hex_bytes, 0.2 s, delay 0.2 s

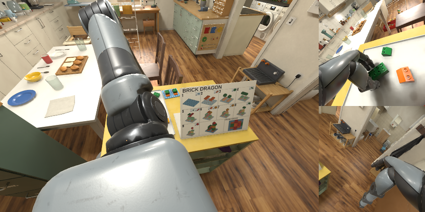R 547 190 75, 0 100 0, 95 0 33, 96, tips 17 -13 122, 29 106 123, 6 107 125, -18 107 121. L -173 620 560, 1 100 -1, 76 -1 -66, 43, tips 17 -17 123, 26 -76 125, 6 -76 124, -13 -40 66. Base. Head 71 49. Camera 1510, 0 75 66, 100 0 0

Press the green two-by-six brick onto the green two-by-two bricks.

8008008008008008000008008008008008008008008008008008008008008008008008008009277FF7DA8017F7827800800820800800800800800800800800800
